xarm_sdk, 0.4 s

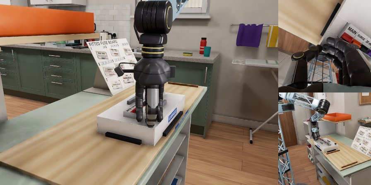R 507 -46 94, 0 0 -100, -2 -100 0, 18, tips 0 -19 175, 30 14 176, 0 22 178, -30 14 176. Camera 584 564 352, -7 -96 -29, -100 7 2
arm.set_servo_cartesian([506.7, -45.9, 94.2, 179.8, -0.2, -1.0])
arm.set_gripper_position(99)
arm.move_thumb(0.0, -19.2, 175.4)
arm.move_index(30.3, 14.1, 176.0)
arm.move_middle(0.0, 21.9, 178.0)
arm.move_ring(-30.3, 14.3, 176.2)

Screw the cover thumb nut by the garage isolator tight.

arm.set_servo_cartesian([506.5, -48.8, 96.1, 179.2, -0.2, -1.3])
arm.set_gripper_position(25)
arm.move_thumb(0.0, -18.8, 175.5)
arm.move_index(30.3, 14.0, 175.6)
arm.move_middle(0.0, 20.7, 177.9)
arm.move_ring(-30.3, 13.9, 176.1)
